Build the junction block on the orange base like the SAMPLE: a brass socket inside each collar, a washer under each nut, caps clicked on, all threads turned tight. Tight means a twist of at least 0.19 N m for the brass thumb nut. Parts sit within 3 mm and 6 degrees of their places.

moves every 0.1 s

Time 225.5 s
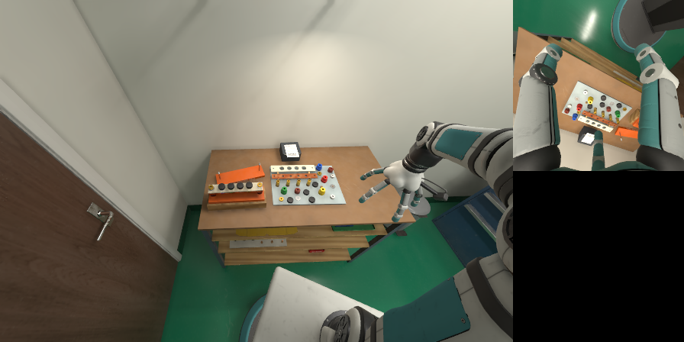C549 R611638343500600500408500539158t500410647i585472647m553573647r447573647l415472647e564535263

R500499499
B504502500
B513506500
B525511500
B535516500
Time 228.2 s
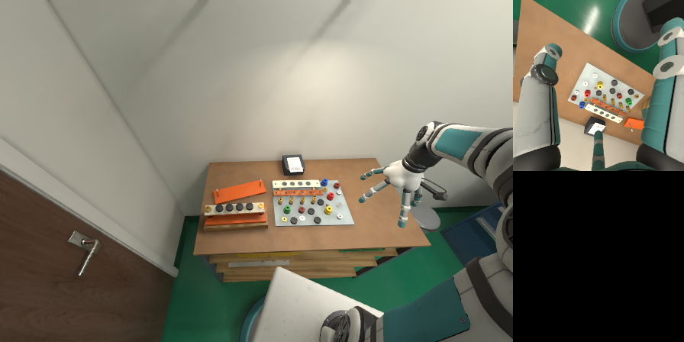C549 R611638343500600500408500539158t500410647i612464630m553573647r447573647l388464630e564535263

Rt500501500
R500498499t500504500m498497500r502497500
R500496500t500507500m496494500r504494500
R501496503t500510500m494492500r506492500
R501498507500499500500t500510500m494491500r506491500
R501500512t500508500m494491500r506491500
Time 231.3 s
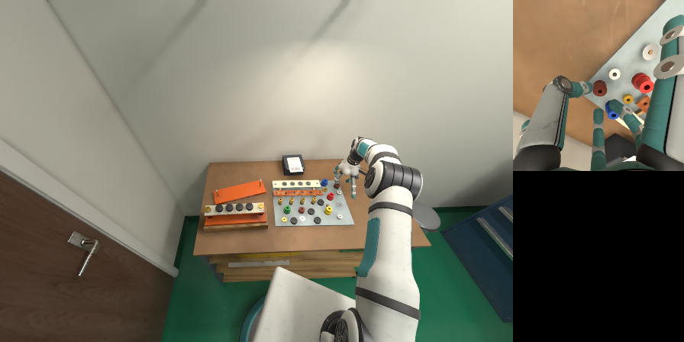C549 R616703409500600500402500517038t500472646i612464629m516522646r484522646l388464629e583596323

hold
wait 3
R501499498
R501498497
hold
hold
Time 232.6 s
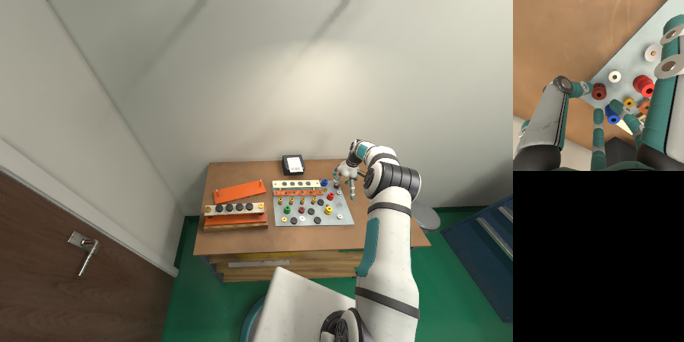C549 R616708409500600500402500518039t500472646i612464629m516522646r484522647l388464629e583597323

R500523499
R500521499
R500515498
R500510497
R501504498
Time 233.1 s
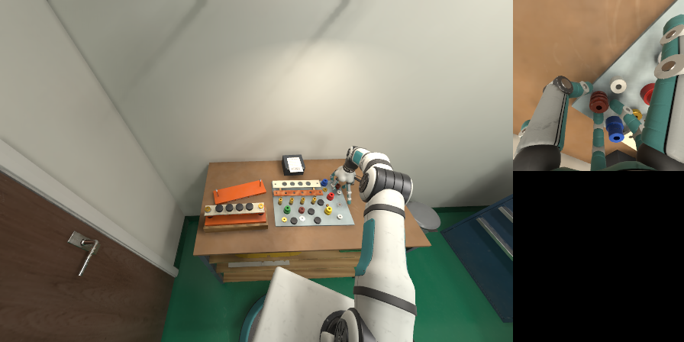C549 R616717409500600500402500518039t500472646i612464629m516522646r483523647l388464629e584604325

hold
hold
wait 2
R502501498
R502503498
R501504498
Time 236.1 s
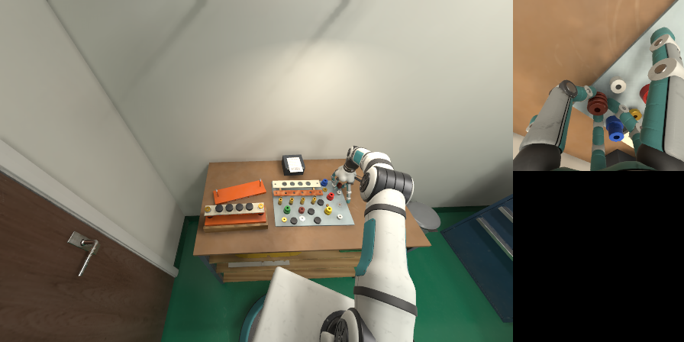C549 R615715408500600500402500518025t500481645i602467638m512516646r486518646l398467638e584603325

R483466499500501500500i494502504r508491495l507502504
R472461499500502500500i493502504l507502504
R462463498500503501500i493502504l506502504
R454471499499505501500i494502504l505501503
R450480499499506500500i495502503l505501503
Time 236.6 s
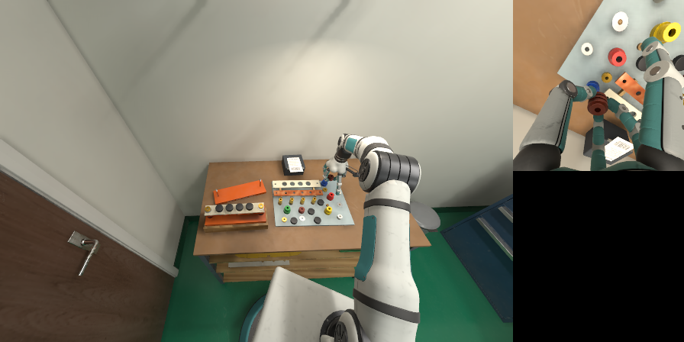C549 R596697409500600500403500524025t500481645i593470643m512516646r487518647l407470643e575586322

R448490499500506500500t500510495i495501502l505502503
R448496499500507500500
R448498499500508501500
R448499499500509501500
R448499499500510500500
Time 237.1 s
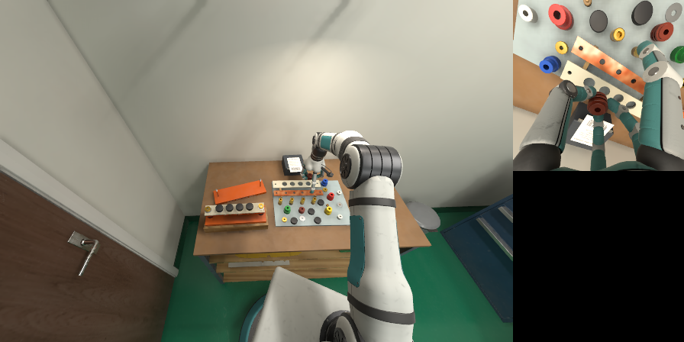C549 R567696409500600500408500538025t500481645i589471645m512516646r487518647l411471645e561579322

R448499499500510500500
R448498499500510501500
R449498499500510501500
R449499499500509500500
R448499498500508500500
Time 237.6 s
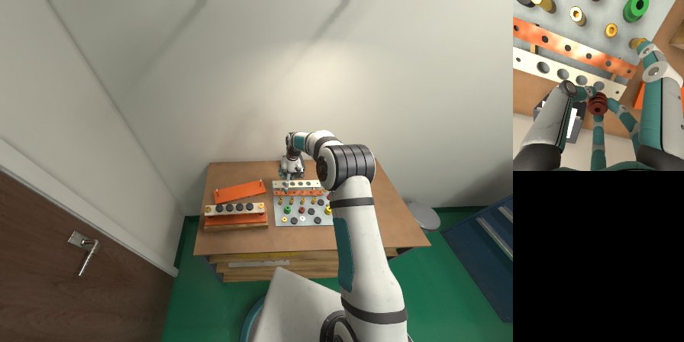C549 R538696409501600500416501555025t500481645i589471645m512516646r487518647l411471645e547579322

R448499499500507501500
R448498499500506501500
R451499499500505500500
R456499499501504500500
R465498499
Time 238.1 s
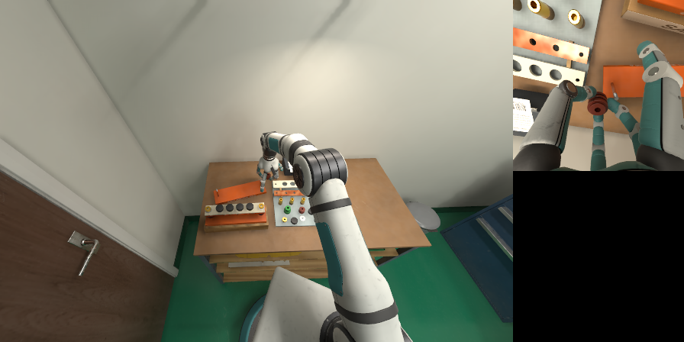C549 R512695409501600500422500563025t500481645i589471645m512516646r487518647l411471645e535583322

R475498498500502501500
R487501498
R495502499
R499501499
R500501499
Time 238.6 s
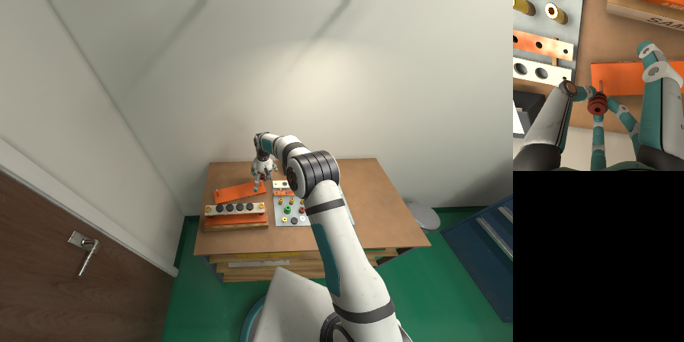C549 R506696409500600500423500564025t500481645i589471645m512516646r487518647l411471645e531585322

hold
hold
hold
R499500501
R497502504
R498503503
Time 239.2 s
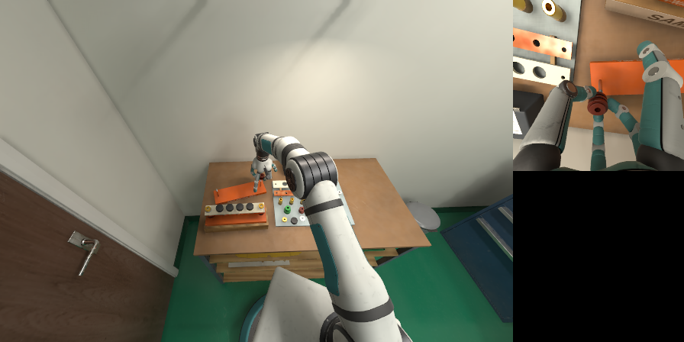C549 R505697410500600500423500564025t500481645i589471645m512516646r487518647l411471645e531588323

R500503500
R501503498m492493495r507490494
R500504498
R500506499
R500510498
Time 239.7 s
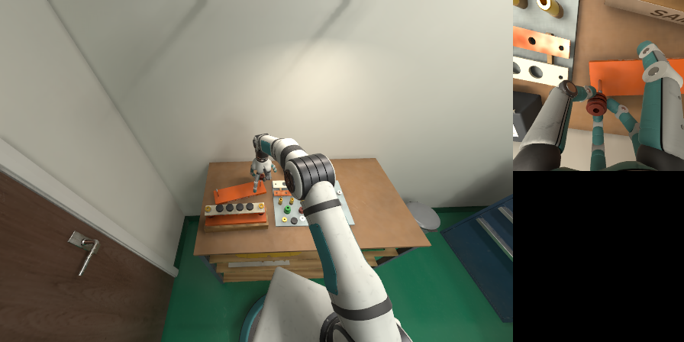C549 R505699411500600500423500564025t500480645i589471645m511516645r486518646l411471645e530589324

R500516498
R500521498
R500519499m499496498
R501518498
R502517498t500499501m502500501r501499500
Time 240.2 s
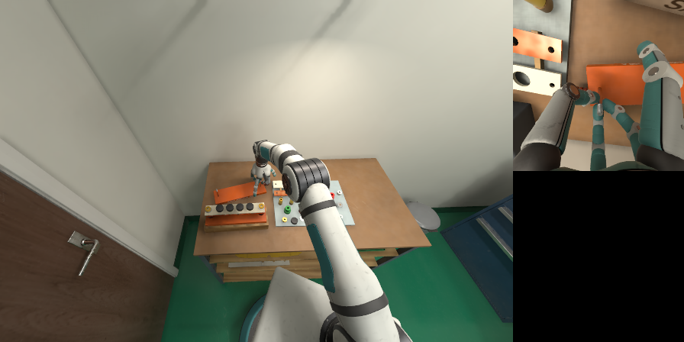C549 R505710410500600500423500564007t500490641i589471645m507510642r492510642l411471645e530596325

R501515499t500495503m501502502r498503503
R501512498i501500500m501502502l499499499
R501507498t500498501i502500500m500500501r499502501
Rt500502499i501500500m499498499r501499499
R500500499t500504498m498497498r502497498
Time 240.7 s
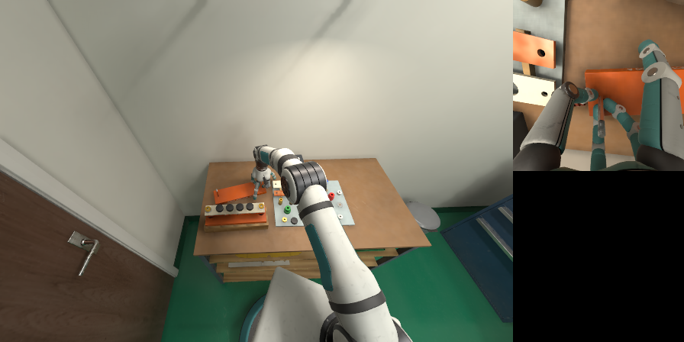C549 R505716410500600500423500564013t500486643i590471645m508512644r491512644l410471645e530599326

R500499499t500505498m497496497r503497498
Rt500505498i499500500m497496497r503497498l501500500
Rm497496497r502497498
R501496499t500500501m498498499r500499500
R501493499t500497502m499499500r499502502l500501501
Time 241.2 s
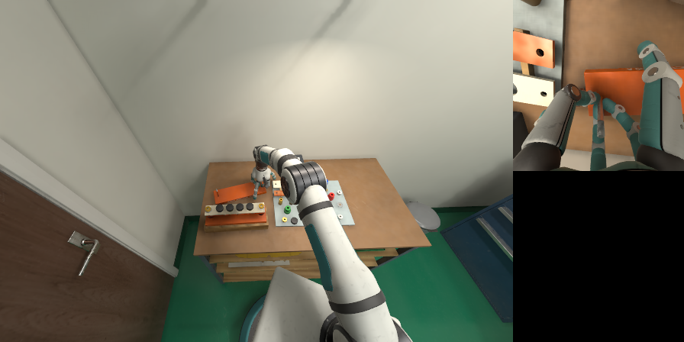C549 R505716410500600500423500564006t500491642i589471645m508510643r493509642l411471645e530599326

R501486498t500498501
R501480498t500496502i501500500m501501501r498504502l499500500
R500475498t500493504i524493484m503504503r497505503l482494489
R500472498i520494488m503504503r497504503
R501472499i516495489l487496491
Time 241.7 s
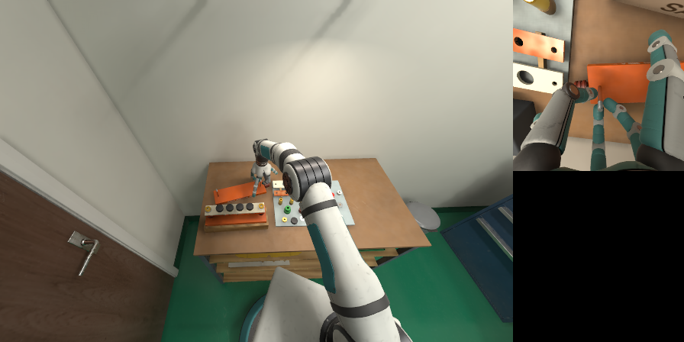C549 R505705410500600500423500564018t500483646i606466635m510514646r490514646l397467638e530592324

R501475499i507497494l493497494
R501481499l493498494
R500487499i503499497l494498494
R500493498
hold
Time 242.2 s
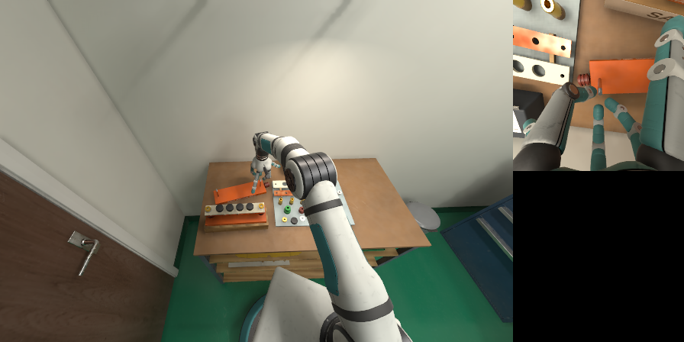C549 R505697410500600500423500564020t500482647i611464630m511515647r489515647l390464631e531587323

Rl496499496
Rl496499496
Ri503499497
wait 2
R501495499t500496500m502503500r498503500
R501489499t500493500m504505500r496506500
R501485498500503500500t500490500m506508500r494508500
R501487498500507500500t500489500m507509500r493509500
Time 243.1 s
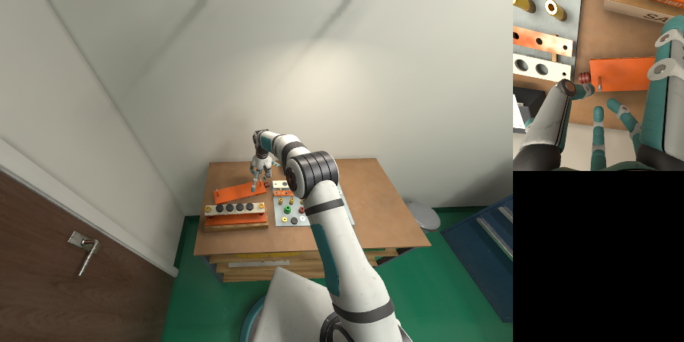C549 R505693410500600500424500565032t500475647i612464630m514519647r486519646l390465632e531585322

R501492499499514499500t500489500m507510500r493510500
R501496499498521498500t500489500m507510500r493510500
R501498499498528498500t500489500m507510500r493510500
R501499498497533499500t500491500m506508500r494508500
R502499499496536499500
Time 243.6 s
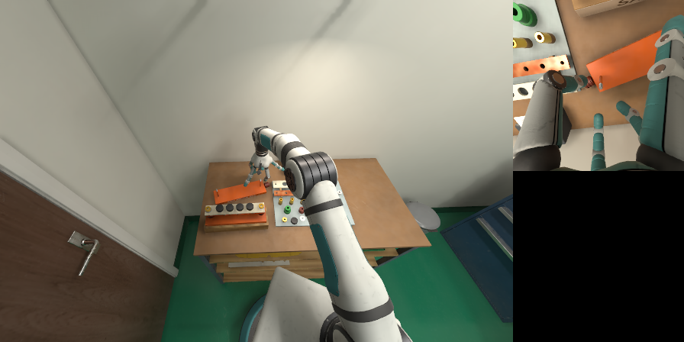C549 R505691410502600496459505591066t500458647i612464630m524533647r476533647l390465632e531587323

R502499499495537499500
R502499499495536499500
R503498499494536500500
R503499499494537501500
R503500499494537502500
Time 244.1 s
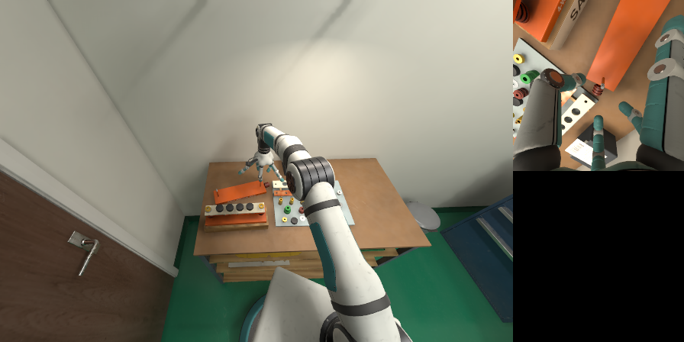C549 R506691410497599486521514597072t500456647i612463630m526536647r474536647l390465632e533594326

R503504498495537503500
R503509498496536503500
R502517498497535503500
R502526498498533503500
R502529498499527502500
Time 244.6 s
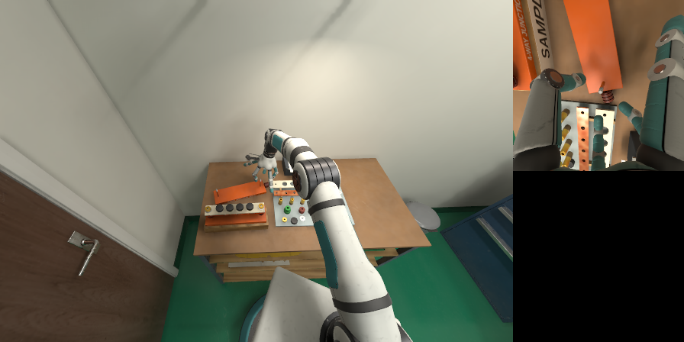C549 R507697410481597485576524560072t500456647i612463630m526536647r474536647l390465632e537596327

R502527498499520501500
R501520498500512501500
R501513498500506501500
R501505499
R501501499
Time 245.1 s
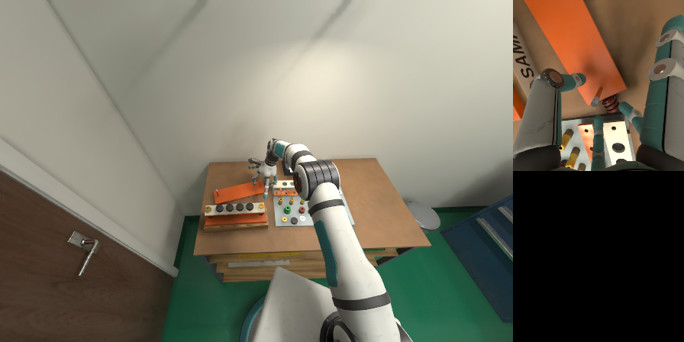C549 R507709410476596490589526537072t500456647i612463630m526536647r474536647l390465632e538599328

hold
hold
R500503499
R500508499
R500511499
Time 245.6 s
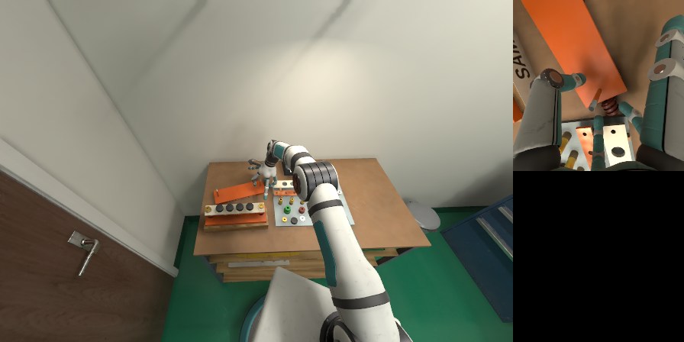C549 R507712410476597490589526537072t500456647i612463630m526536647r474536647l390465632e538601329

R499512500
R499511500
R500508499
hold
R501500499
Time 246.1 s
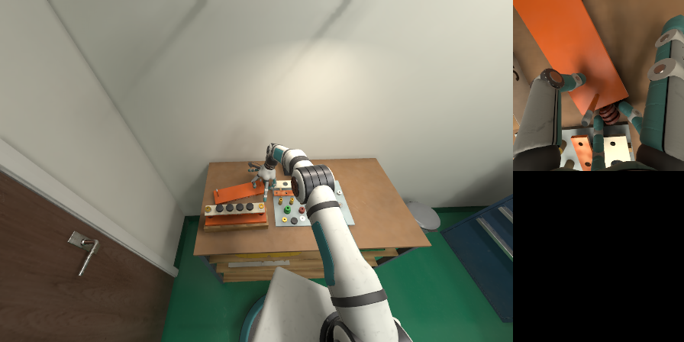C549 R506717411476597490589526537072t500456647i612463630m526536647r474536646l390465632e538605330

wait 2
Rt500502499i501500499m499499499l497499497
Rt500505499m497496499r502497500
Rt500508500m495493500r504494500
Rt500510500m494491500r506492500
Rt500504500m498497500r503496500
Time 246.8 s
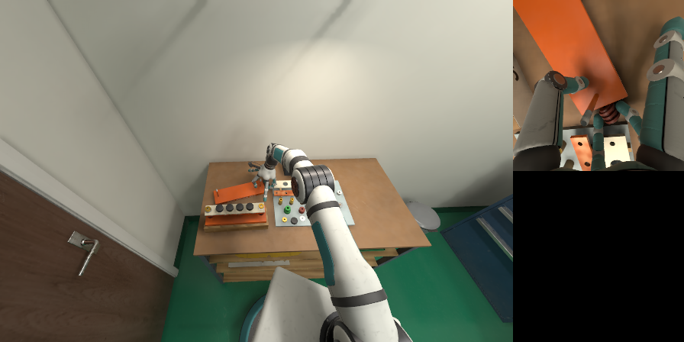C549 R506717411476597490589526537058t500464647i611464631m522530647r477531647l391465632e538606330

Rt500502499i501500499m498498499r502498499l498499498
Rt500504498i498501502m497497498r503496498l501500500
Rt500506498i495502505m496495498r504495498l504501503
Rt500505498i493502506r504496498l505502504
Rt500505499i493502506m495494498r505495498l504501503
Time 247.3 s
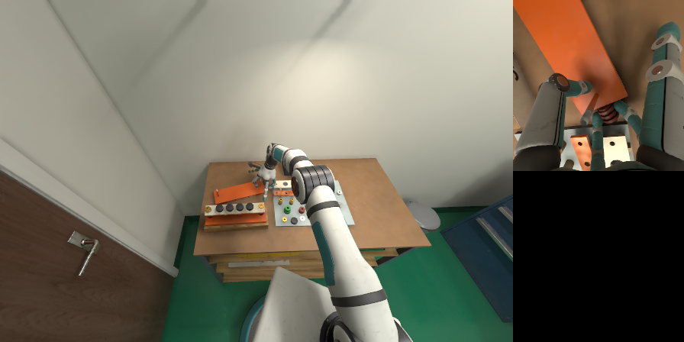C549 R506717411476597490589526537049t500471644i607466635m521527646r478527646l397467638e538606330

Ri494501504r506496498l502500501
Ri496501503m495495498l501500500
Rt500501500i497501502m495495498r506497499
R500498498501500500500t500501500i496501502
Ri498501501
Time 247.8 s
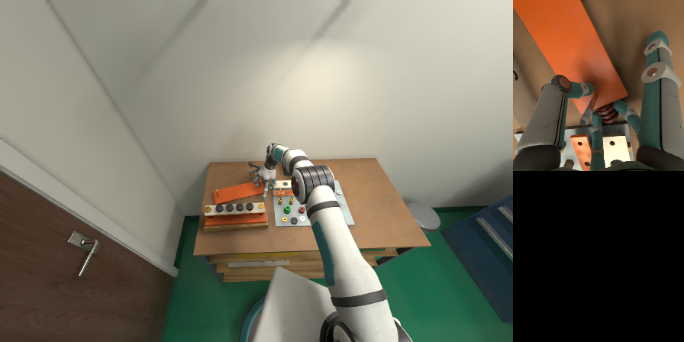C549 R506717411476597490589526537045t500474644i599468640m521526646r479525645l404469643e538605329

Ri497501502l496499497
Ri495502503
Ri496501502
hold
Ri498501501
Ri497501501
hold
Ri497501501
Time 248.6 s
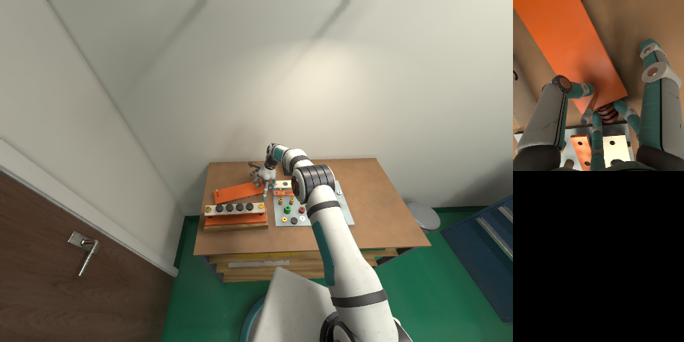C549 R506717411476597490589526537045t500475644i592470644m521526646r479525646l405469643e538605329

Ri498501501
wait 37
R499497498
R499494498
R500487498
R500481498
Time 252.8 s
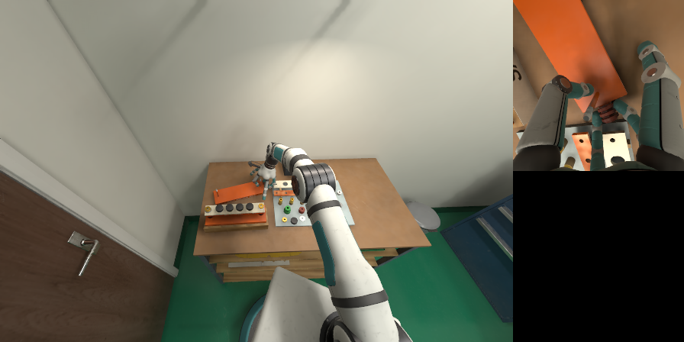C549 R506714411476597490589526537044t500475644i589471645m521525646r479524646l405469643e538603329

R500483498
hold
R501498499
hold
hold
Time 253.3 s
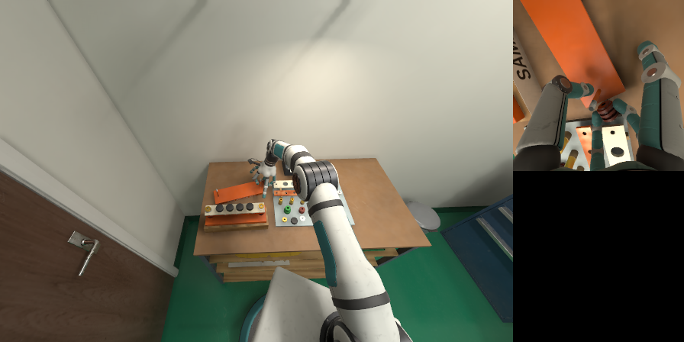C549 R506711411476597490589526537043t500475644i589471645m521523645r479524646l405469643e538600328

hold
R501485498
R502472498
R507468496499503502500
R514474493498505504500
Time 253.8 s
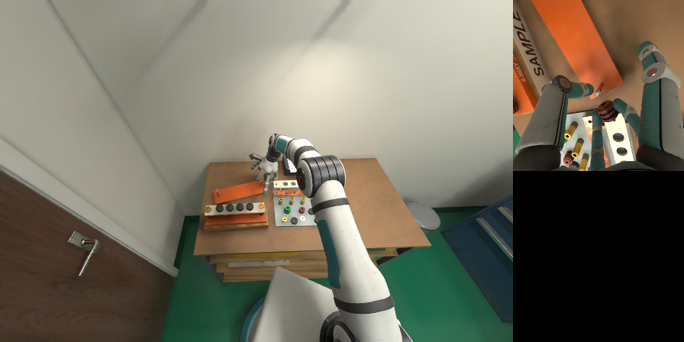C549 R508700410474596490590528534043t500475644i589471645m521523645r479524646l405469643e539593327

R518484492498506505500
R518493491498506505500
R519497491498507505500
R521498491499507506500
R522498490499507506500
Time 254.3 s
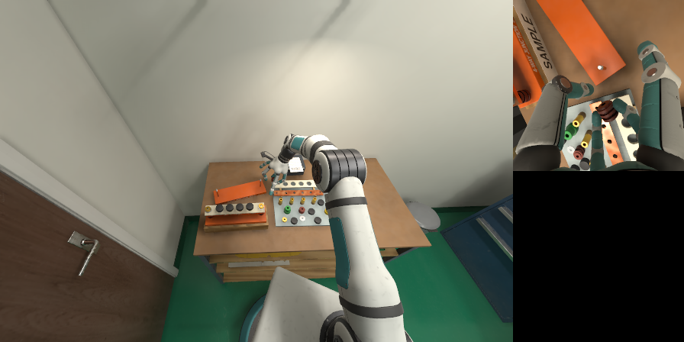C549 R519697406463592492590538522043t500475644i589471645m521523645r479524646l405469643e547585325

R523498489498508506500
R524497489499509507500
R526497488499509507500
R527497488499509507500
R527498488499509508500
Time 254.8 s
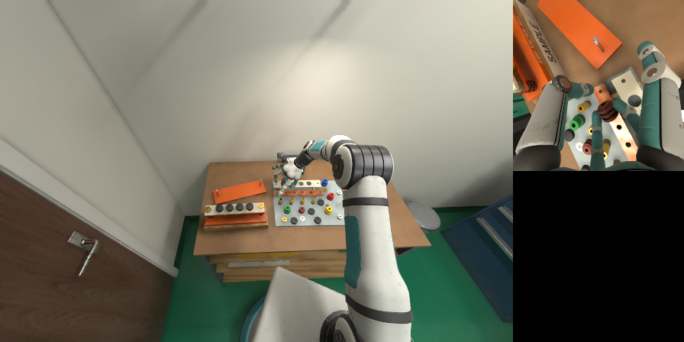C549 R530697401451587496587549507043t500475644i589471645m521523645r479524646l405469643e557579322

R527498487500509508500
R528498487500509508500
R529498486500509508500
R530497486500509508500
R530497486501510508500
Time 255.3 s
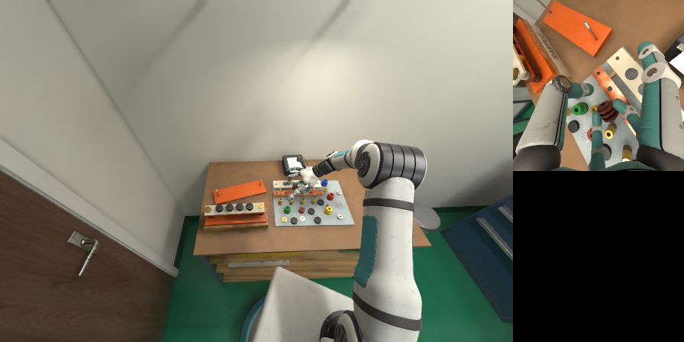C549 R547696394438578507577563491043t500475644i589471645m521523645r479524646l405469643e569576318

R530498486501510508500
R530499485502510508500
R530498485502510508500
R530498485502510508500
R530499484502510508500
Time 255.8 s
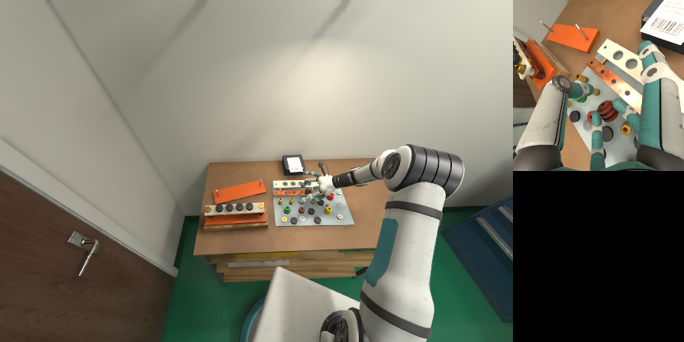C549 R563695387429567523564574480043t500475644i589471645m521523645r479524646l405469643e581574313

R530499484503510508500
R530498484503510508500
R530499484503510508500
R530499484504510508500
R529499485504510507500
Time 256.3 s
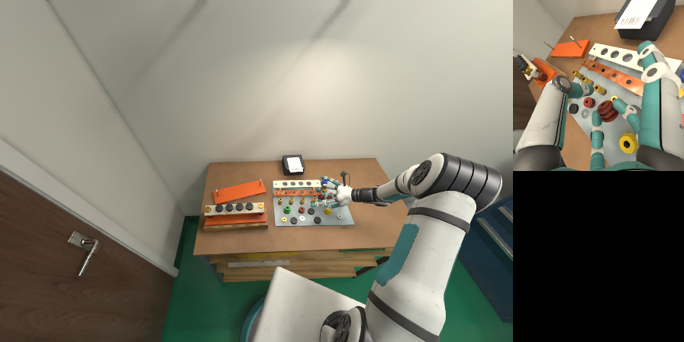C549 R577694380426555539549583475043t500475644i589471645m521523645r479524646l405469643e593575308

R528499485504509507500
R527499485504509507500
R526500484504509506500
R526500485504509506500
R525499486505509506500
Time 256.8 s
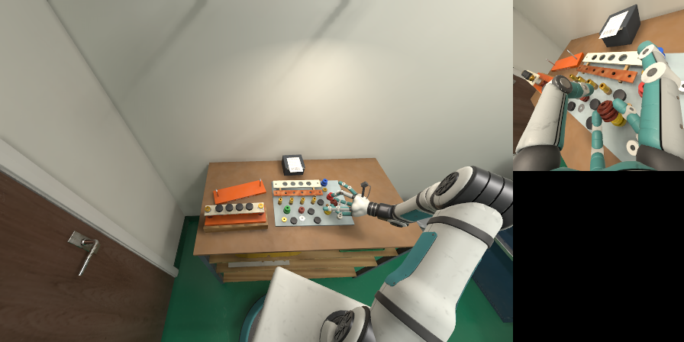C549 R592694373429542556533591474043t500475644i589471645m521523645r479524646l405469643e605578301

R524499486505508505500
R522500486504508505500
R521500486504508505500
R521499487505507504500
R519499488504507504500
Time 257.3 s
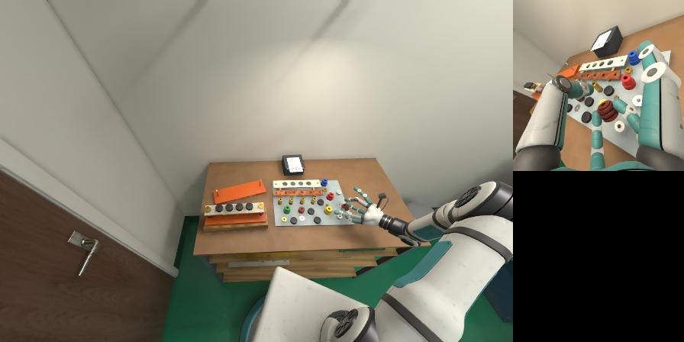C549 R606694366435529570520596479043t500475644i589471645m521523645r479524646l405469643e614582295

R518500489504507503500
R516500489504506503500
R515501490504505503500
R509508494
R502516498
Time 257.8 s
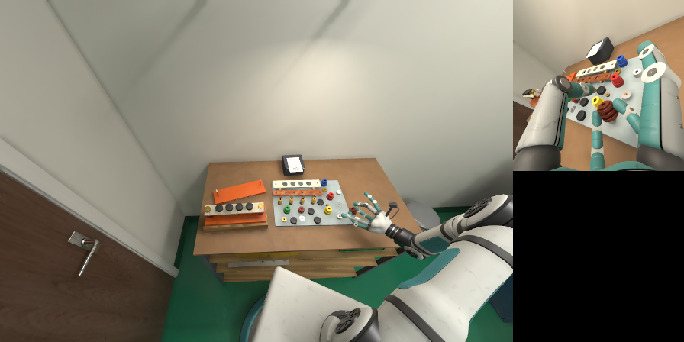C549 R614697362440522577514598483043t500475644i589471645m521523645r479524646l405469643e619587291

R498522500
R499522500
R499514499500501500500
hold
hold
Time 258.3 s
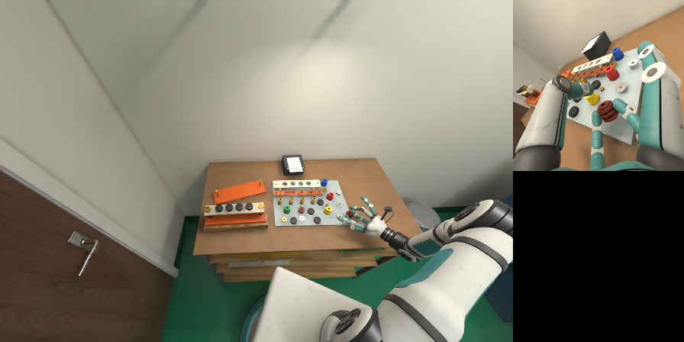C549 R613704362441522578513598483043t500475644i589471645m521523645r479524646l405469643e622595293

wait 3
R499499500
hold
R499499500
hold
hold
R500506499
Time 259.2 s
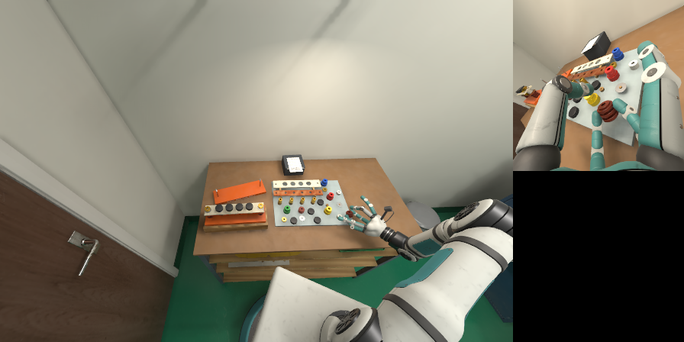C549 R613704362441522578514598482043t500475644i589471645m521523645r479524646l405469643e621595293

R499512499
R499511499
R500506499
R500502499
hold
